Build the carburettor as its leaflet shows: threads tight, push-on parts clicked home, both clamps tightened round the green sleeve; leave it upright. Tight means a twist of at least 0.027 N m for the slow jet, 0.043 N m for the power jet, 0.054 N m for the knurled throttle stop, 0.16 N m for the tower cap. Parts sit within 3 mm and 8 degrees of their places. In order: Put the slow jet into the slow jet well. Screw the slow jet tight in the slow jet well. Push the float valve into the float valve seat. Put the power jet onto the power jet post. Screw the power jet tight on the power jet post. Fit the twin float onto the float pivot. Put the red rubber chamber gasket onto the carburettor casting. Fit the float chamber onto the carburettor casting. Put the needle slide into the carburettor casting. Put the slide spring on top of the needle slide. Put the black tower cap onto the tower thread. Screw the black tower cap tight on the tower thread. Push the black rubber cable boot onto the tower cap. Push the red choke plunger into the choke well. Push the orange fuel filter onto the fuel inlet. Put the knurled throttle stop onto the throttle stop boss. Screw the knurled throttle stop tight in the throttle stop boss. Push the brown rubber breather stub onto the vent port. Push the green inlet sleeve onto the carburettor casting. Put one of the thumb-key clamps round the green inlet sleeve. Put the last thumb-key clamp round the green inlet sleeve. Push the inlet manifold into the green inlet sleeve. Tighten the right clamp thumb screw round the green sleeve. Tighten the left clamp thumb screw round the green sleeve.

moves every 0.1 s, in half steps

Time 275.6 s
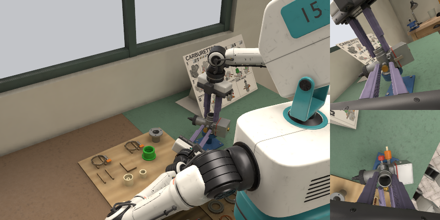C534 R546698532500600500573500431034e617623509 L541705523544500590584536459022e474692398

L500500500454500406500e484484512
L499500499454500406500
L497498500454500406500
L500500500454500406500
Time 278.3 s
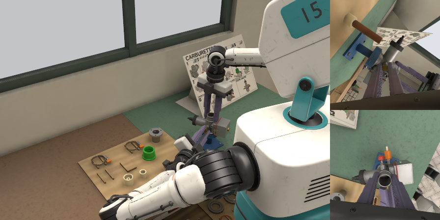C534 R546698532500600500573500431034e617623509 L541705523544500590444422527015e471688401

L500500500542500584500e497498503
L500500500545500593500
L500500500546500594500
L500500500546500594500
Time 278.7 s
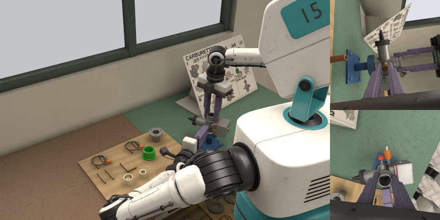C534 R546698532500600500572500431034e617623509 L541705523544499590507400496015e471689401

L500500500546500594500
L500500500546500594500
L500500500546500594500
L500500500546500594500
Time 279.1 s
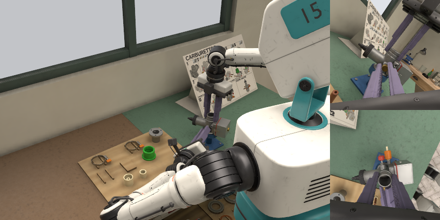C534 R546698532500600500573500431034e617623509 L541705523544499590570437465015e471690400

L500498500546500594500
L500498500548500596500
L501498501548500596500
L501498501546500594500
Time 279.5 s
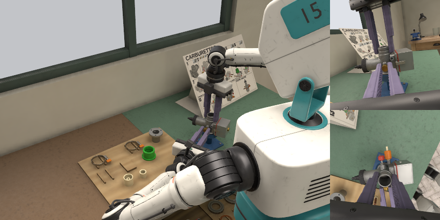C534 R546698532500600500572500431034e617623509 L541705523544499590589513457015e473691399

L501498501546500594500e507506496
L503498500546500594500
L503498500546500594500
L503498500546502594500
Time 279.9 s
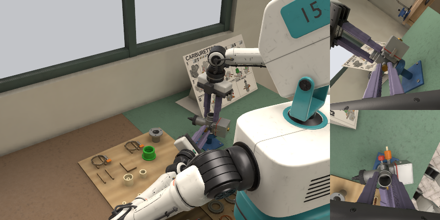C534 R546698532500600500573500431034e617623509 L541705523544500590553581475015e476694397

L503498500546502594500
L503500500546500594500
L503500500546500594500
L503500500546500594500
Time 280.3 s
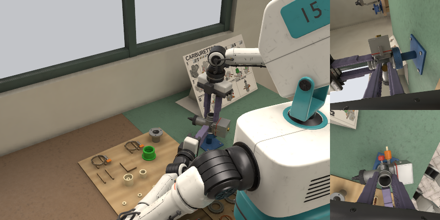C534 R546698532500600500573500431034e617623509 L541705523544500590484598508015e479698395

L501500501545500590500
L501500501537500576500
L501500501527500557510
L503500500514500531507
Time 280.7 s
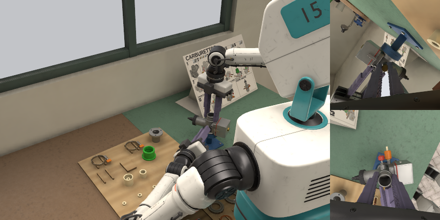C534 R546698532500600500573500431034e617623509 L541705523544499590434568533015e481699394

L503500500504502510500
L500500500
L497500500499500496500
L499500499489500477500
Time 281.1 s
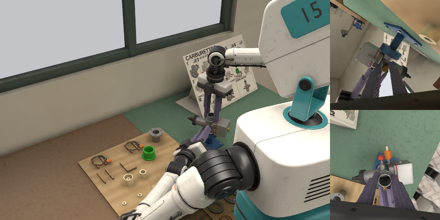C534 R546698532500600500573500431034e617623509 L541705523544499590432565534022e480699394

L500500500477500456500
L500500500465500431500
L501498499458500413500
L499500499455500407500
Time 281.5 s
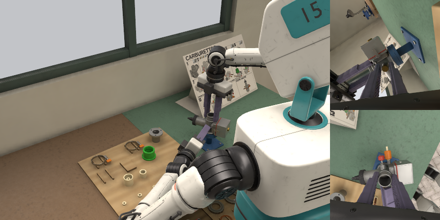C534 R546698532500600500573500431034e617623509 L541705523544500590464592518022e479698395

L500500500454500406500
L500500500452500407500
L501500499454502409500
L500498500455500407500
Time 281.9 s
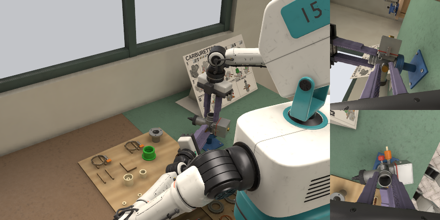C534 R546698532500600501573500431034e617623509 L541705523545500590543588479022e476694397

L497500500454500406500
L501500499454500406500
L500500500452500407500
L501500499454502406500
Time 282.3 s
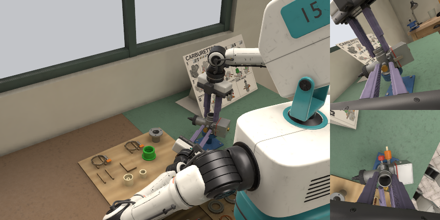C534 R546698532500600500573500431034e617623509 L541705523544500590584536459022e473691399

L500498500454500406500
L500500500454500406500
L500500500454500406500
L497500500452500407500
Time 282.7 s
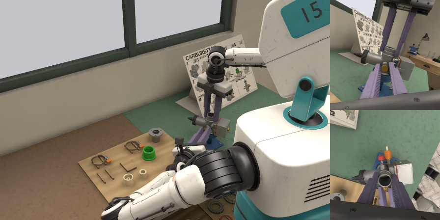C534 R546698532500600500573500431034e617623509 L541705523544500590577449462022e472690400

L500498500454500406500
L501500499454500406500
L500500500454500406500
L499500499454500406500
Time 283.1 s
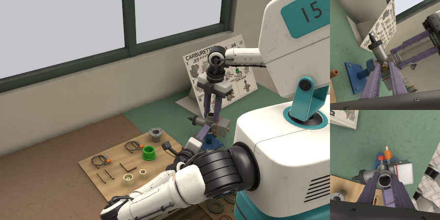C534 R546698532500600500573500431034e617623509 L541705523544500590520403490022e472689401

L499500499454500406500
L500500500454500406500
L500500500454502409500
L500500500460502424500
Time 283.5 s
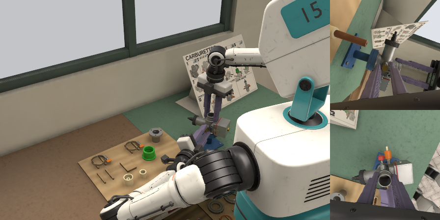C534 R546698532500600500573500431034e617623509 L541705523544499590451416524022e471689401

L499500501471500444500
L500500500485500470500
L499500499496500490500
L499500499
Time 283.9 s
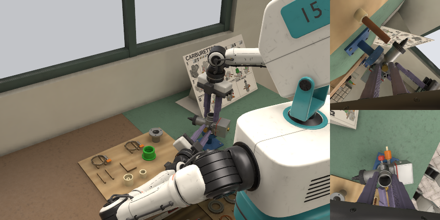C534 R546698532500600500573500431034e617623509 L541705523544500590431436534022e471688401

L500500500500500500478
hold
hold
hold
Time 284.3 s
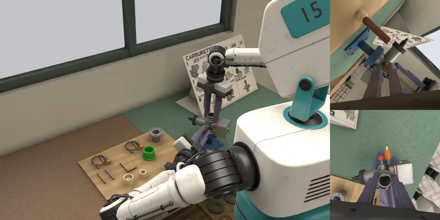C534 R546698532500600500573500431034e617623509 L541705523544500590431436534014e471688401

hold
hold
L500500500511500523500e497496503
L500500500523500547500
L500500500534500570500
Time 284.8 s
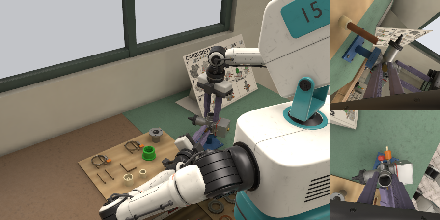C534 R546698532500600500573500431034e617623509 L541705523544500590449418525014e471688402

L500500500544500586500
L500500500546500591500
L500500500546500594500e500502500
L500500500548500596500
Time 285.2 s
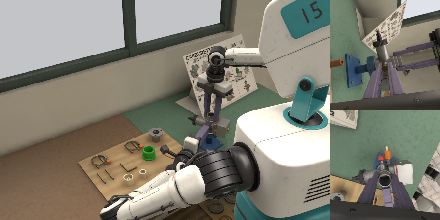C534 R546698532500600500572500431034e617623509 L541705523544500590517402491014e471689401

L500500500546500594500
L500500500546500594500
L500500500546500594500
L500498500546500594500
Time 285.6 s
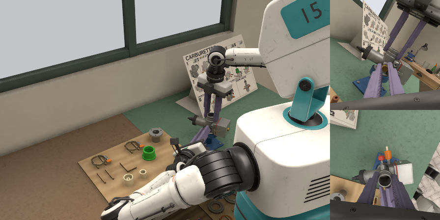C534 R546698532500600500572500431034e617623509 L541705523544500590570437465014e472690400

L500498500546500594500
L500498500546500594500
L501498499548500596500
L501498499548500596500
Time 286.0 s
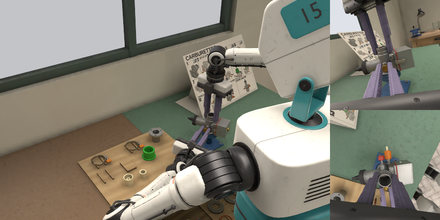C534 R546698532500600500572500431034e617623509 L541705523544500590588523458014e473692399

L501498499546502594500
L501498499546502594500
L501498499546500594500
L501498499546500594500
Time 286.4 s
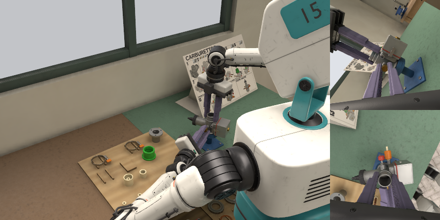C534 R546698532500600500573500431034e617623509 L541705523544500590546586478014e476695397

L501498499546502594500
L501500499546502594500
L501500499546500594500
L501500499546500594500
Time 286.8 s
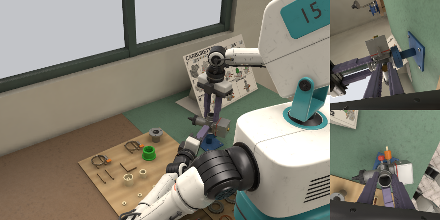C534 R546698531500600500573500431034e617623509 L541705523544500590475596513014e480698395

L501500499545500590500
L500500500537502576500
L500500500526502556510
L500500500515500530508
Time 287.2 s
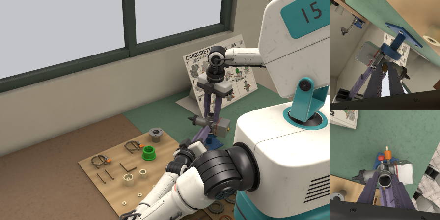C534 R546698531500600500573500431034e617623509 L541705523544500590432565534016e480699395

hold
L500500500
L500500500497500494500
L500500500489500477500
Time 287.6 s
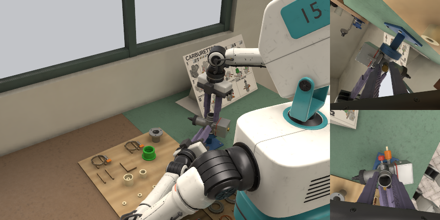C534 R546698531500600500573500431034e617623509 L541705523544500590434567533022e480699395

L500500500480500459500
L499500499467500437500
L499500499461500419500
L500500500456500411500
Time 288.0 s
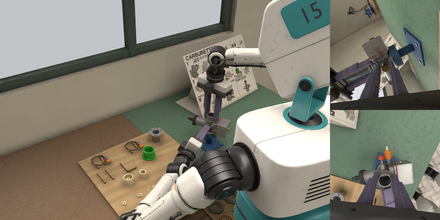C534 R546698531500600500573500431034e617623509 L541705523544500590470594515022e480699395

L500500500456502411500
L501498499456502411500
L497500500455500413500
L501498499456500411500
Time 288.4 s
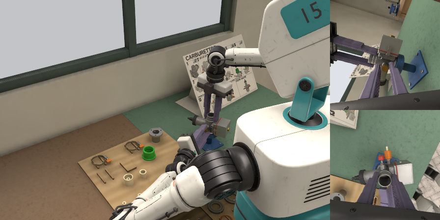C534 R546698531500600500573500431034e617623509 L541705523544500590537591482022e476695397

L500498500456500411500
L500500500456500411500
L500500500456500411500
L500500500456500411500
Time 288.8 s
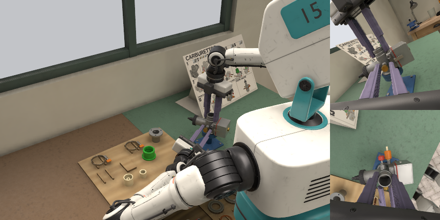C534 R546698531500600500573500431034e617623509 L541705523544500590583537459022e473692399

L500498500456500411500
L500500500456500411500
L500500500456500411500e493488507
L499500499455500410500
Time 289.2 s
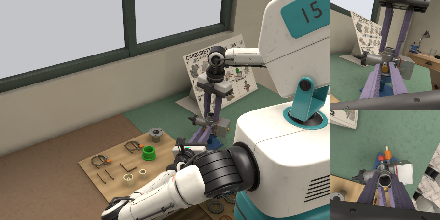C534 R546698531500600500573500431034e617623509 L541705523544500590580454461022e472690401

L499500499455502410500
L501500499456502411500
L500500500456500411500
L500500500455500410500
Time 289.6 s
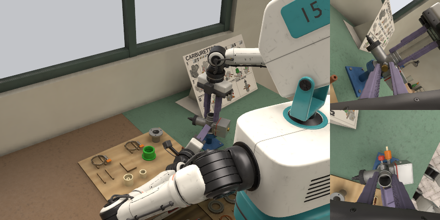C534 R546698531500600500573500431034e617623509 L541705523544499590529405485022e471689401

L500500500455500410500
L500500500455500413500
L500500500456500414500
L500500500465500429500
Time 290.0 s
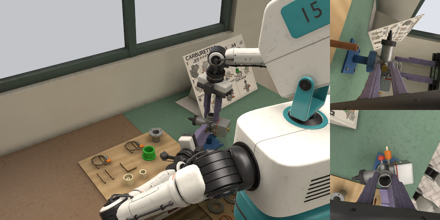C534 R546698531500600500573500431034e617623509 L541705523544500590465408517022e471688402

L500500500474500447500
L499500499485500470500
hold
hold
L500500500500500500478
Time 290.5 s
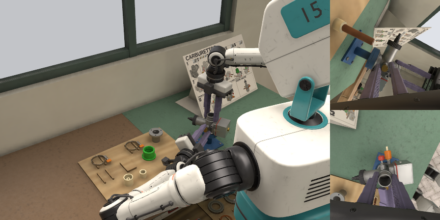C534 R546698531500600500573500431034e617623509 L541705523544500590448418525022e471688402

hold
hold
L500500500
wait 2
L500500500509500521500
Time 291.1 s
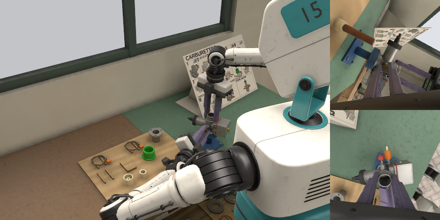C534 R546698531500600500573500431034e617623509 L541705523544500590448418525014e471688402

L500500500523500544500
L500500500533500566500
L500500500539500581500
L500500500544500586500e497498503
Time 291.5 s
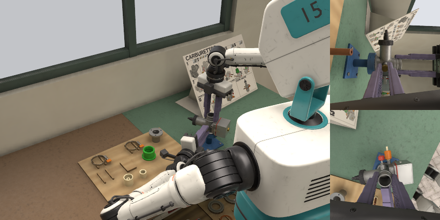C534 R546698531500600500573500431034e617623509 L541705523544500590492400504014e472689401

L500500500544500586500
L500500500544500589500
L500500500544500589500
L500500500544500589500
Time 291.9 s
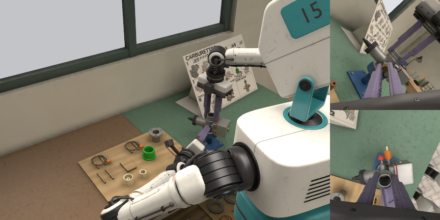C534 R546698531500600500573500431034e617623509 L541705523544499590555421473014e472690401

L500500500544500589500e500500500
L500498500544500589500
L500498500545500590500
L501500499545500590500
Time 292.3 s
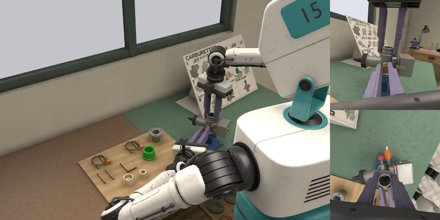C534 R546698531500600500573500431034e618623509 L541705523544500590589484456015e472690400

L500500500544500589500
L500498500544500589500
L500498500544500586500
L500500500537500573500
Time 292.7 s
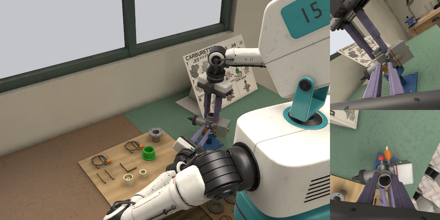C534 R546698531500600501573500431034e618623509 L541705523544500590575555463015e474692399

L500500500527500554500
L500500500515500530500
hold
hold
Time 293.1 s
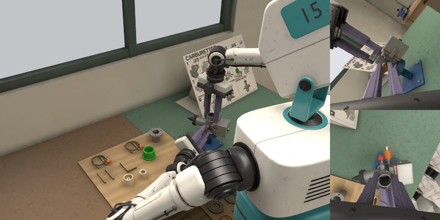C534 R546698531500600500573500431034e618623509 L541705523544499590558576472015e475693398

L500500500500500500510
L500500500500500500507
hold
hold
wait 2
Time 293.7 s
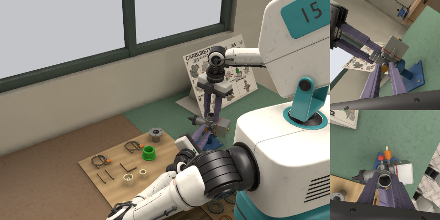C534 R546698531500600500573500431034e617623509 L541705524544500590558576472022e475693398

L496500496
L485498481
R499498499500502500500 L469496471499502501500
R499498499500512500500 L448490486494502508500
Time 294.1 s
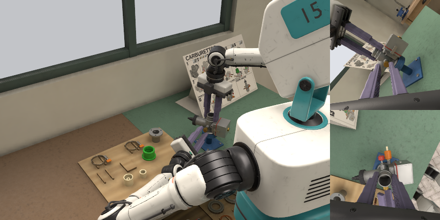C534 R546698531500600501571500430034e617623509 L536705520545501589557577471022e471689396

R499496501499524501500 L436486509488504517500
R499496501499538501500 L450490515480512528500
R499496501500546500500 L469498508474516539500e481470507
R500498500500540500500 L477502500471518542500e487474515
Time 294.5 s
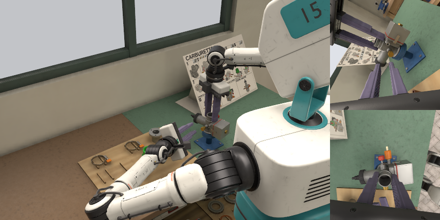C534 R546698531501600500548499413034e617623508 L526703522549527583534582453022e464679397

R500498500501530501500 L477506494469520543500e482462534
R500498500501516501500 L483504491471524545500e484456546
L486506488472526543500
L489506486472526540500
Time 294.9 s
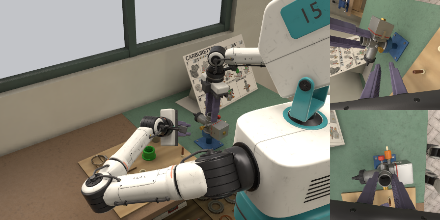C534 R546698531500600500539500408034e617622508 L522704520548559565498575433022e460670406

L490506484472526540500
L490506481474528542500
L491506479474530542500
L491508479474530542500
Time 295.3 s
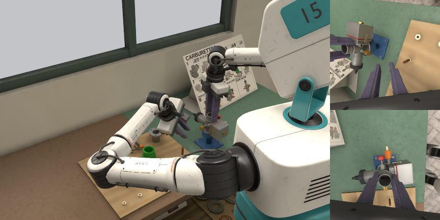C534 R546698531500600500539500408034e617622509 L521705516539581544466557425022e462663420

L492508477474530542500
L492508477472530540500
L493510479474530539500
L493512479472532538500e537460564
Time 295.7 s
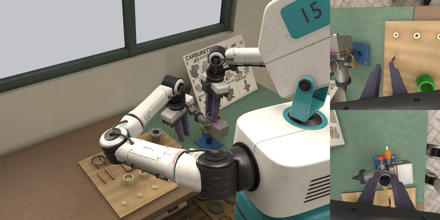C534 R546698531500600500539500408034e617622509 L519707511519596519435527429022e468655435

L492514480472530535500e541460563
L493514487480522525500
L496514493487514515500
L497508497493506507500
